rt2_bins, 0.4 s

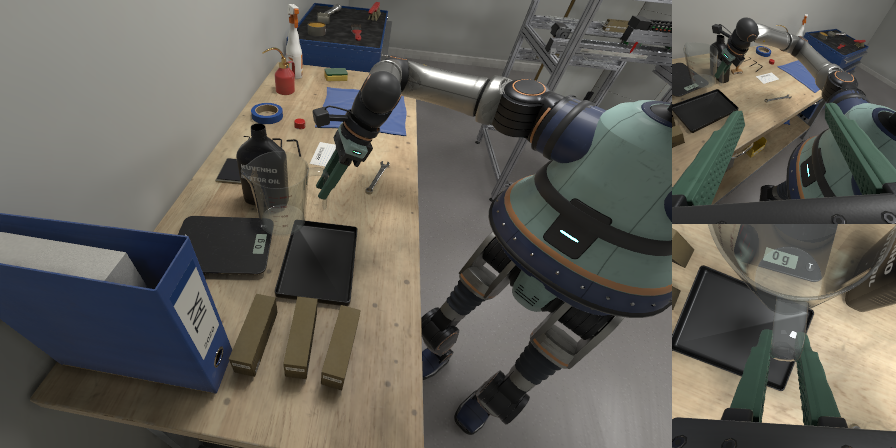R 457 -375 163, 37 -19 -91, -44 -90 2, 22. L 302 106 463, -13 -94 -33, -93 1 36, 80. Camera 780 71 626, -44 -54 -72, -81 59 6

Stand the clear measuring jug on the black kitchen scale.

0 190 86 118 127 128 151 255 128 128 128 128 128 128 0
